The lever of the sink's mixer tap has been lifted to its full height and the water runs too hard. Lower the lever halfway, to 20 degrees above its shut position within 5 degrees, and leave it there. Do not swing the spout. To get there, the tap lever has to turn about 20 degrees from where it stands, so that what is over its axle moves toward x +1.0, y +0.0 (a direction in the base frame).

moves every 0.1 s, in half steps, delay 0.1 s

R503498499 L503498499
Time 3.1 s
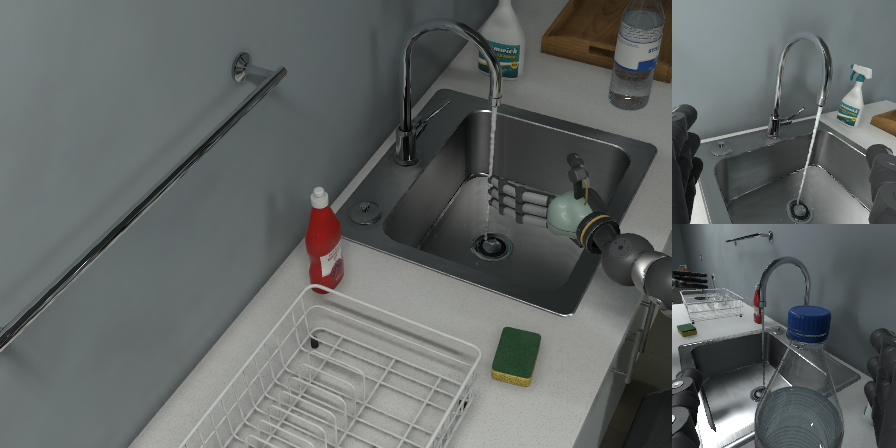C543 R648747674410508456456488589126t500425645i523574647m500574647r477574647e765773661 L562749540458507590590495542126t500576645i523426647m500426647r477426647e654780451

L502502512498498499500t500496500i500504500m500504500r500504500
L503508534495498496500t500492500i500508500m500508500r500508500
L505516561490496494500t500490500i500510500m500510500r500510500
L504524584487496490500t500489500i500510500m500510500r500510500
L507528598485496489500t500491500i500510500m500510500r500510500
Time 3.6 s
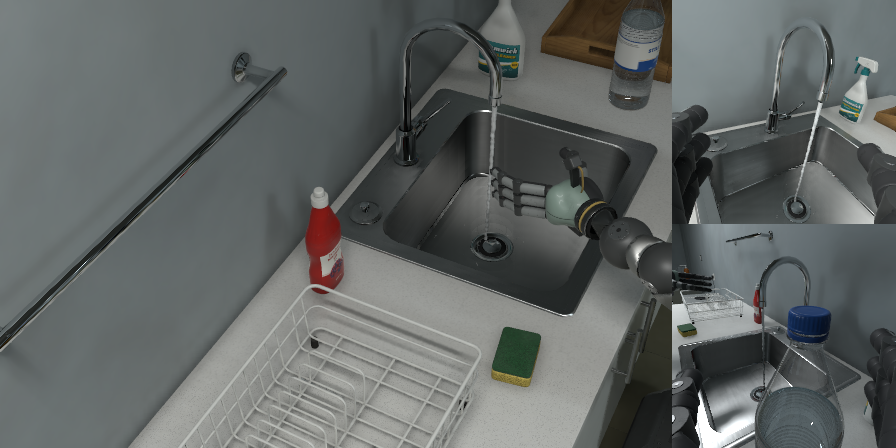C543 R648747674410508456456488589126t500425645i523574647m500574647r477574647e765773661 L563752550456514589589494545114t500567645i523435647m500435647r477435647e650780452

L508530601484494491500t500492500i500511500m500511500r500511500
L513532599486492492500t500494500i500511500m500511500r500511500
L517532598488488493500t500494500i500511500m500511500r500511500
L519532595489484491500t500494500i500511500m500511500r500511500
L524532592490482492500t500493499i500511500m500511500r500511500
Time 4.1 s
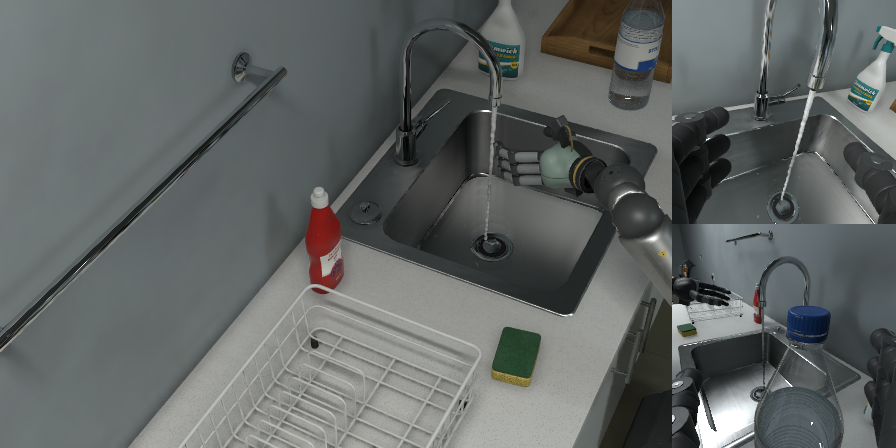C543 R648747674410508456456488589126t500425645i523574647m500574647r477574647e765773661 L565762577451529583585492552088t500557646i523451647m500451647r477451647e633783462

L529530590493478491500t500491499i500512500m500512500r500512500
L534524584496476490500t500490500i500512500m500512500r500512500
L533518570496478490500t500490500i500512500m500512500r500512500
L526514548497484492500t500490500i500512500m500512500r500512500e538530566
L517508533498488495500t500490500i500512500m500512500r500512500e500504522
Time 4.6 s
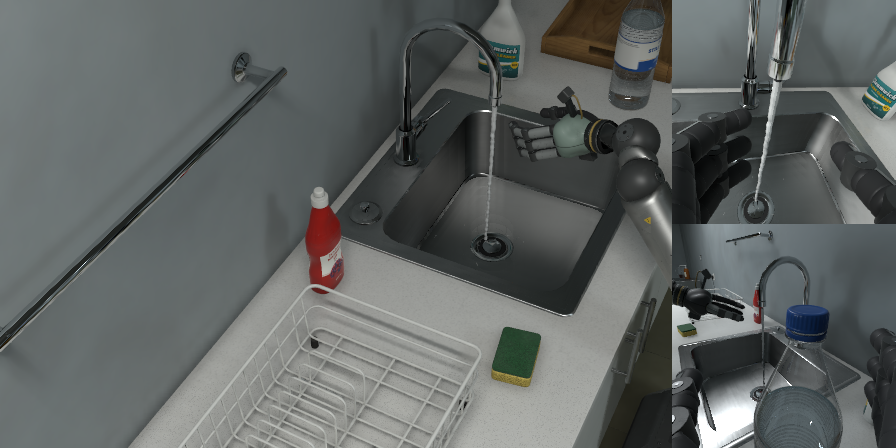C543 R648747675410508456456488589126t500425645i523574647m500574647r477574647e765773661 L573769600440539570572488568059t500545645i523468647m500468647r477468647e634796490

L510506522497490497500t500490500i500512500m500512500r500512500e456482492
L510504524497492497500t500489500i500512500m500512500r500512500e410460486
L512506524498492495500t500488500i500511500m500511500r500511500e379436488
L513508527498492495500t500488500i500506500m500506500r500506500e363416506
L513512525498492495500t500487499i500504499m500504499r500504499e372408527
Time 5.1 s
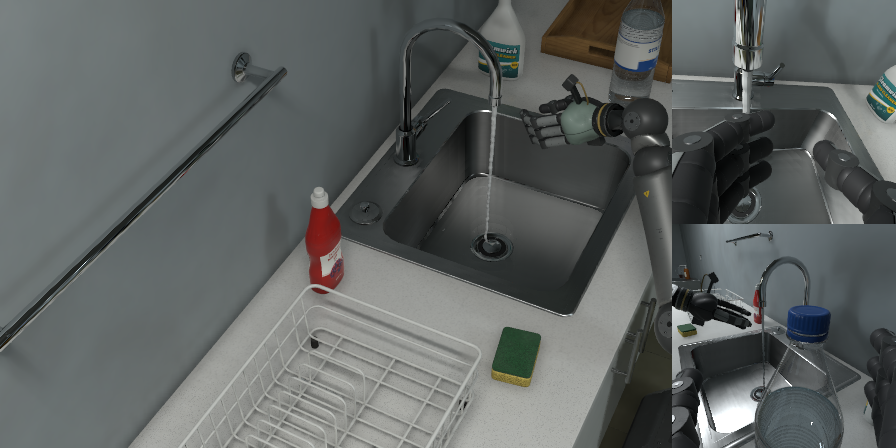C543 R648747674410508456456488589126t500425645i523574647m500574647r477574647e765773661 L576771607436544564566488574028t500531645i523485647m500485647r477485647e618789491

L513512525496490494500t500487500
L510510524495490496500
L508508523494490498500t500496498i500504499m500504499r500504499
L508508523494490498500t500499499i500500501m500500501r500500501
L509506525495490496500t500497500i500500501m500500501r500500501
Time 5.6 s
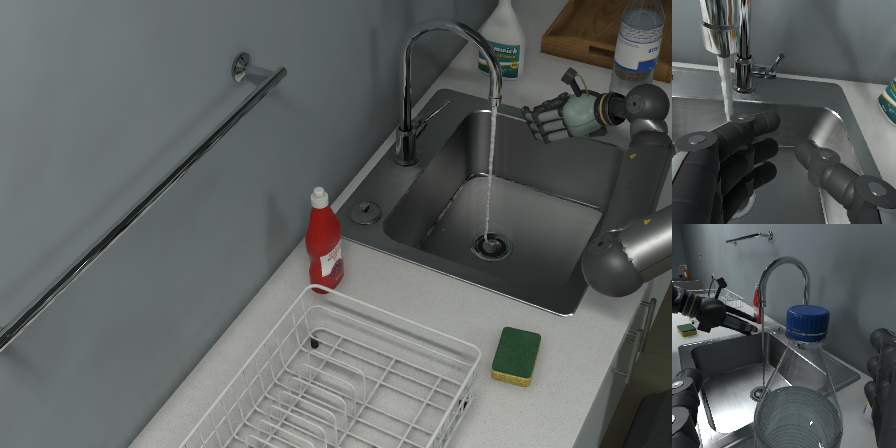C543 R648747674410508456456488589126t500425645i523574647m500574647r477574647e765773661 L577774614431547555558489581011t500517645i523489646m500489646r477489646e589762501

R502498496 L505506530493486495500t500495499i500501500m500501500r500501500
L496508546491478496500t500501501i500500499m500500499r500500499
L483506560491470496500t500499501i500500499m500500499r500500499
L469504563492466494500t500498499i500501499m500501499r500501499
L460502555492464492500t500490496i500505499m500505499r500505499
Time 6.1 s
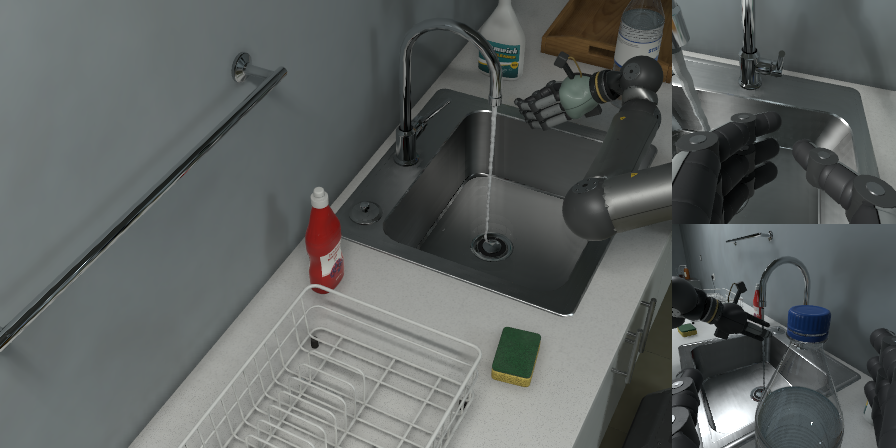C543 R648747674410508457456488589126t500425645i523574647m500574647r477574647e765773661 L574777626424553537539493592009t500516645i523489646m500489646r477489646e584753524

L452500543493466491500t500498500i500499501m500499501r500499501
L446496536493468491500t500497499i500501500m500501500r500501500
L442498530493470491500t500503502i500497501m500497501r500497501
L445498523494474493500
L455496514495482496500
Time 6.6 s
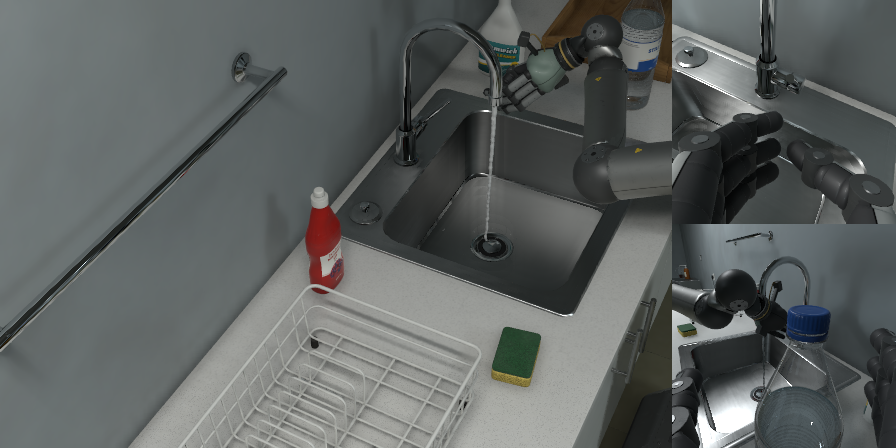C543 R648747674410508456456488589126t500425645i523574647m500574647r477574647e765773661 L560777637422562508509498600005t500512644i523489646m500489646r477489646e593755546

L465492507498490499500
L482494501500496500500
hold
hold
hold
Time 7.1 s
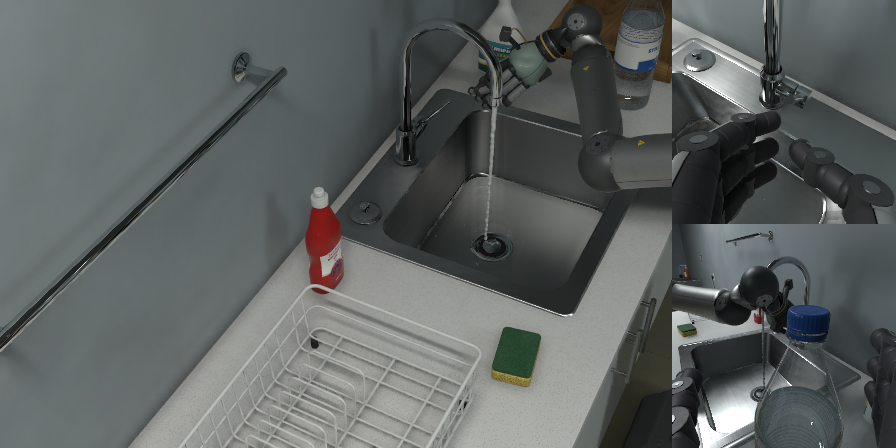C543 R648747674410508456456488589126t500425645i523574647m500574647r477574647e765773661 L554777639422563502502500600007t500513645i523488646m500488646r477488646e597754553

hold
hold
L500496496
L500494494
hold
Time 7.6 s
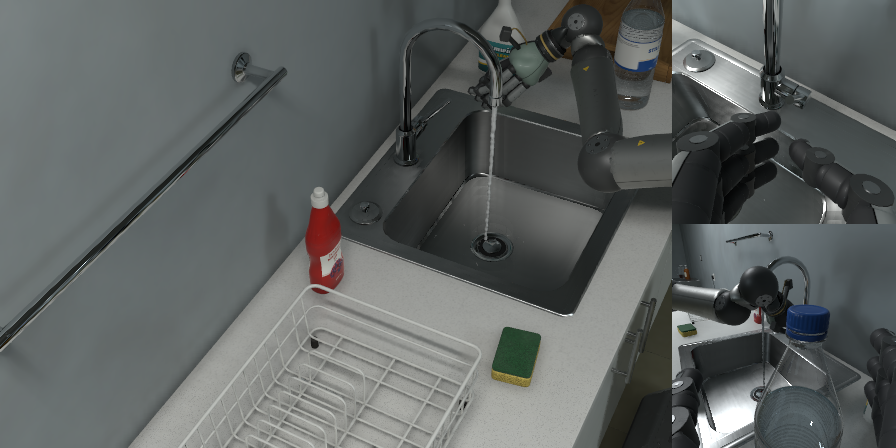C543 R648747674410508456456488589126t500425645i523574647m500574647r477574647e765773661 L554777639422563502502500600007t500513645i523488646m500488646r477488646e596754552

hold
hold
L492512494500500496500
L483526489501500492500
L474534480500498489500
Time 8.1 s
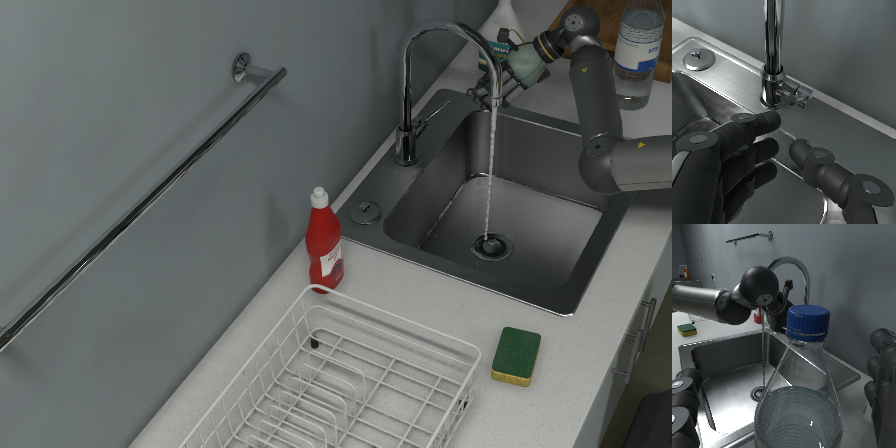C543 R648747674410508456456488589126t500425645i523574647m500574647r477574647e765773661 L553778638424565502502500600007t500513645i523488646m500488646r477488646e597755552

L465538475498498488500
L459534479499500487500
L457528484501500487500
L461518495
L468508504501500498500
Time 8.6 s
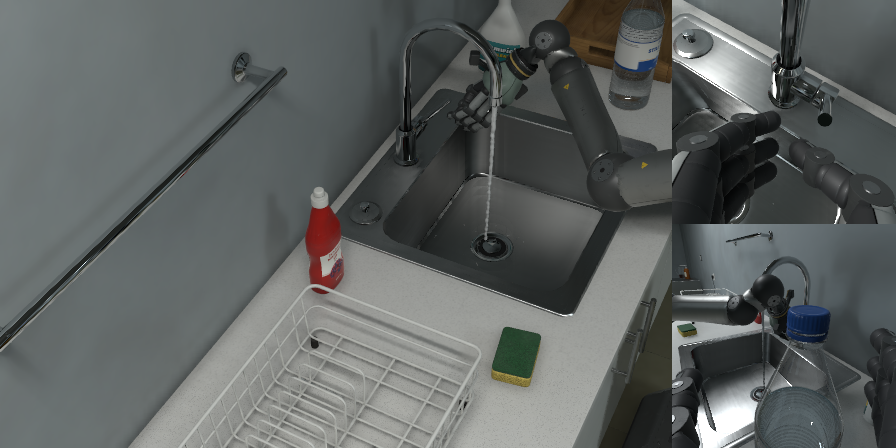C543 R648747674410508456456488589126t500425645i523574647m500574647r477574647e765773661 L543788634432573501501500600007t500513645i523488646m500488646r477488646e601763550

L474498511
L476492510
L479488509
L480486507
L477482508
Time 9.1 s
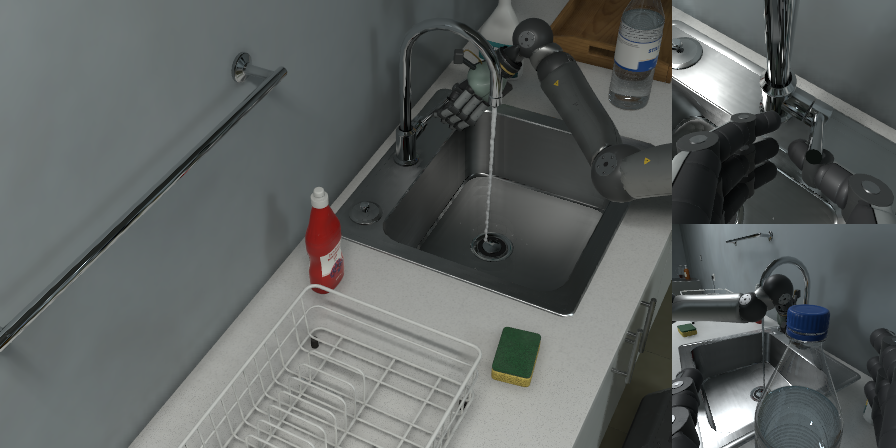C543 R649747674410508456456488589126t500425645i523574647m500574647r477574647e765773661 L537788637432573501502501600006t500512644i523488646m500488646r477488646e603762555

L477484508t500502501
L480486507t500503501
L486490503
L489492500t500504502
Lt500505502
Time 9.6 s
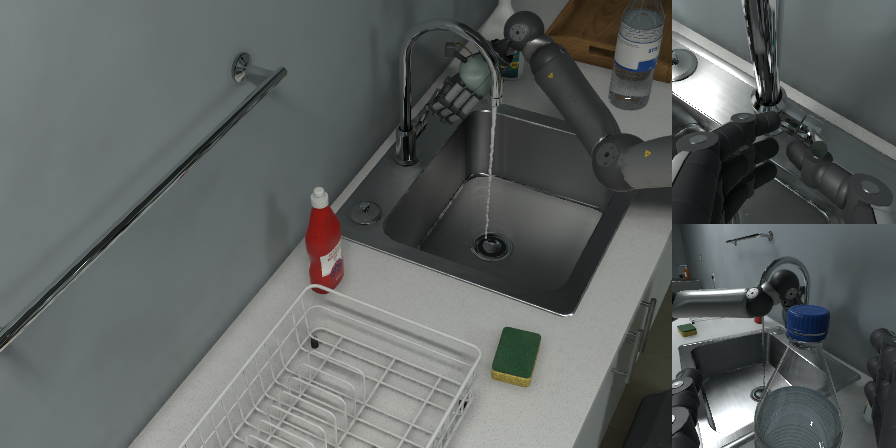C543 R648747674410508456456488589126t500425645i523574647m500574647r477574647e765773661 L533785639432573501502501600005t500511644i523488646m500488646r477488646e604759558

hold
Lt500505502
L499494497t500507502i500498500m500498500r500498500
L510494496t500512502i500495500m500495500r500495500
L526490494t500517501i500492500m500492500r500492500
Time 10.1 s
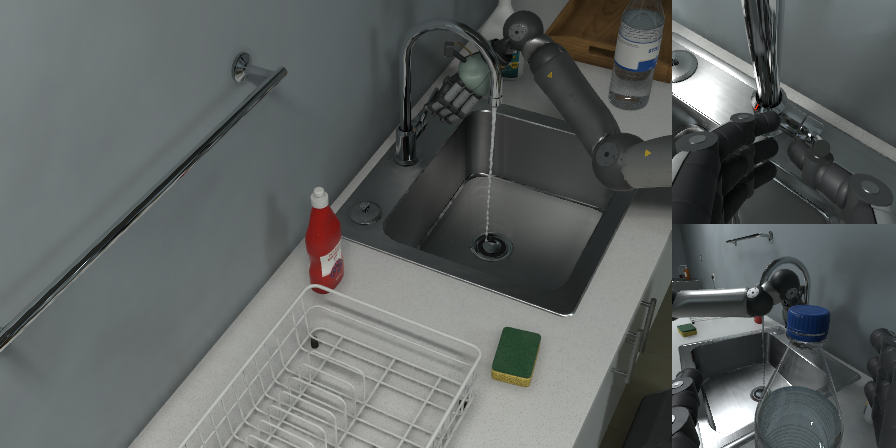C543 R648747674410508456456488589126t500425645i523574647m500574647r477574647e765773661 L533785639432573501502500600008t500513645i523487647m500487647r477487647e604759558

L549482497t500521500i500489500m500489500r500489500
L564474498t500513499i500488500m500488500r500488500
L570464503t500508499i500488500m500488500r500488500
L572458509t500506500i500488500m500488500r500488500
L573456513t500508500i500488500m500488500r500488500
